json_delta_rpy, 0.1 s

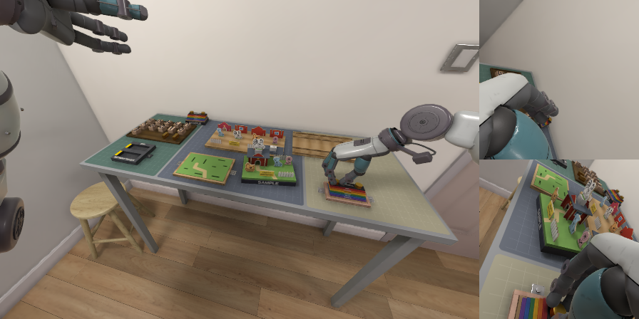R 706 -253 48, -1 0 -100, 41 91 0, 8, tips 18 44 152, 34 69 153, 9 77 155. L 656 299 446, 76 -62 -21, -54 -77 33, 119, tips 21 14 152, 30 -130 154, 6 -130 154. Base. Camera 248 12 456, 78 11 -62, 14 -99 0

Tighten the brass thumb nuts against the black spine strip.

{"right": {"position": {"x": -0.6, "y": -0.2, "z": 0.0}, "rotation": {"roll": -0.6, "pitch": -0.1, "yaw": -6.8}, "grip": 0.00}}
